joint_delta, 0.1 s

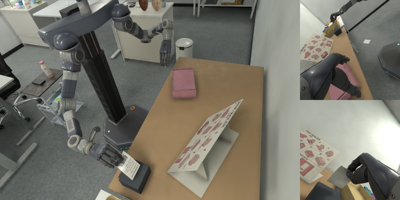R joints 74 42 -59 62 136 -39 -100, 621 -453 968, 83 18 -53, 52 12 85, 0, tips 14 44 122, 20 53 125, 5 54 125, -12 46 120, -28 50 109. L joints 90 48 -69 111 87 -101 -55, 342 289 951, -1 0 -100, -34 94 1, 96, tips 15 12 123, 21 -105 125, 4 -106 126, -13 -107 121, -28 -104 102. Torso joints 589. Base. Camera 1017 -582 1694, -50 48 -72, 78 61 -13

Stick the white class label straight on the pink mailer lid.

R499503500504498504506500t505524488i500481491m500490495r500500500l500501500 Lt500500500i500499500m500500500r500500500l500500500 B500500500
